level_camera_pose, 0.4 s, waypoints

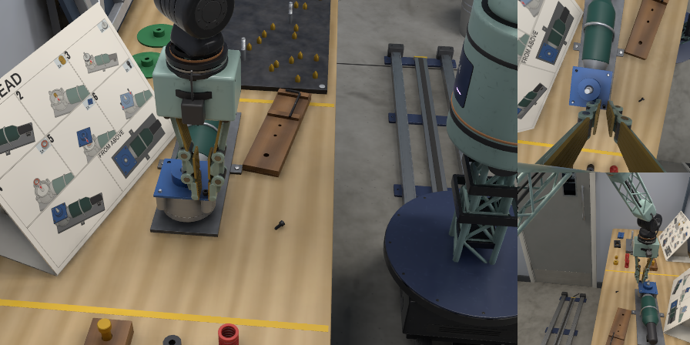R -87 786 870, 0 100 0, 100 0 -10, 15. Camera 889, 0 66 75, 100 0 0
R478696468500600500600500490015

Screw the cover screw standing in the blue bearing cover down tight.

R478696468500600500585500552016
